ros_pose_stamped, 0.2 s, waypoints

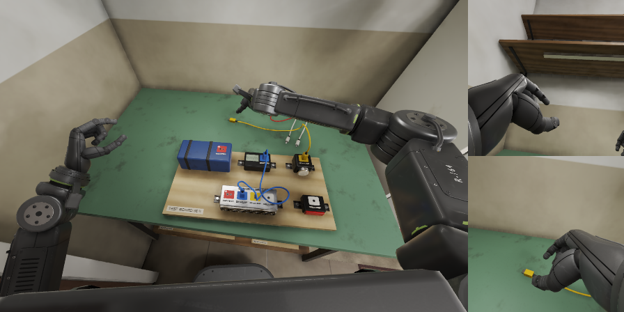R 645 -53 132, 30 49 -82, 91 -40 10, 21, tips 12 16 105, 13 63 105, 5 37 62, -9 34 55, -18 33 50. L 432 255 239, 68 -71 -16, -53 -34 -78, 15, tips 13 -20 105, 13 -59 105, 6 -37 62, -8 -34 55, -18 -33 50. Base. Head -3 53. Camera 127 -3 531, 60 -3 -80, -5 -100 0
right_pose: {position: {x: 0.6454, y: -0.0530, z: 0.1316}, orientation: {x: -0.790, y: -0.533, z: -0.276, w: 0.125}}
right_gripper: {position: 0.0206}
right_thumb: {thumb_x: 0.0121, thumb_y: 0.0164, thumb_z: 0.1047}
right_index: {index_x: 0.0126, index_y: 0.0627, index_z: 0.1054}
right_middle: {middle_x: 0.0053, middle_y: 0.0365, middle_z: 0.0624}
right_ring: {ring_x: -0.0087, ring_y: 0.0339, ring_z: 0.0553}
right_little: {little_x: -0.0181, little_y: 0.0331, little_z: 0.0500}
left_pose: {position: {x: 0.4316, y: 0.2553, z: 0.2387}, orientation: {x: -0.501, y: 0.575, z: -0.646, w: 0.033}}
left_gripper: {position: 0.0147}
left_thumb: {thumb_x: 0.0130, thumb_y: -0.0203, thumb_z: 0.1046}
left_index: {index_x: 0.0126, index_y: -0.0585, index_z: 0.1052}
left_middle: {middle_x: 0.0056, middle_y: -0.0368, middle_z: 0.0621}
left_ring: {ring_x: -0.0084, ring_y: -0.0337, ring_z: 0.0554}
left_little: {little_x: -0.0180, little_y: -0.0330, little_z: 0.0501}
base: {forward: 0.0000, left: 0.0000, turn_left: 0.000}
head: {pan: -0.049, tilt: 0.928}

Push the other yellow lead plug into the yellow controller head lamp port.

right_pose: {position: {x: 0.6940, y: -0.0340, z: 0.0819}, orientation: {x: -0.771, y: -0.518, z: -0.314, w: 0.197}}
right_thumb: {thumb_x: 0.0122, thumb_y: 0.0163, thumb_z: 0.1047}
right_index: {index_x: 0.0125, index_y: 0.0627, index_z: 0.1053}
right_middle: {middle_x: 0.0053, middle_y: 0.0366, middle_z: 0.0621}
right_ring: {ring_x: -0.0088, ring_y: 0.0339, ring_z: 0.0544}
right_little: {little_x: -0.0176, little_y: 0.0331, little_z: 0.0497}
left_pose: {position: {x: 0.4316, y: 0.2553, z: 0.2388}, orientation: {x: -0.500, y: 0.575, z: -0.647, w: 0.033}}
left_gripper: {position: 0.0144}
left_index: {index_x: 0.0126, index_y: -0.0583, index_z: 0.1051}
left_middle: {middle_x: 0.0055, middle_y: -0.0363, middle_z: 0.0617}
left_ring: {ring_x: -0.0085, ring_y: -0.0339, ring_z: 0.0558}
left_little: {little_x: -0.0177, little_y: -0.0332, little_z: 0.0499}
base: {forward: 0.0001, left: 0.0000, turn_left: 0.000}
head: {pan: -0.046, tilt: 0.928}
